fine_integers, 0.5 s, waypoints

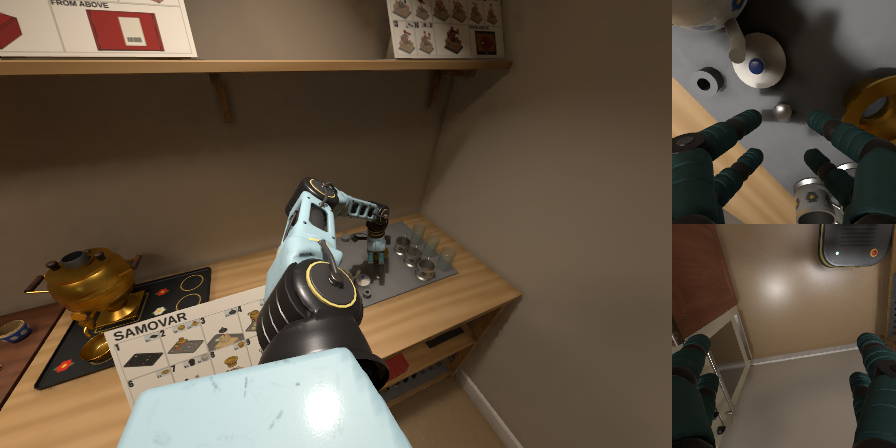R 331 -477 1267, 0 0 -100, 0 100 0, 112, tips 19 -66 131, 19 66 131, -19 66 131, -19 -66 131. L 348 650 899, 11 -5 -99, 39 92 -1, 34, tips 19 25 131, 19 -25 131, -19 -26 131, -19 26 131. Base. Head 78 36. Camera 70 87 1517, 17 79 -59, 98 -21 0
33100,-47701,126730,-17,-31399,-9,11170,1856,-6586,13115,1857,6571,13121,-1857,6571,13121,-1857,-6571,13121,34815,65039,89890,5990,29646,-443,3414,1867,2510,13056,1857,-2524,13083,-1857,-2564,13081,-1857,2552,13071,0,0,0,13622,6254

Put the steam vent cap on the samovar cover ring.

33057,-47726,126731,-17,-31400,-1,11170,1856,-6583,13117,1857,6567,13123,-1857,6567,13123,-1857,-6567,13123,37792,63923,87046,2750,29811,-193,3383,1867,2493,13053,1857,-2500,13080,-1857,-2492,13076,-1857,2563,13069,-14,3,0,13614,6254
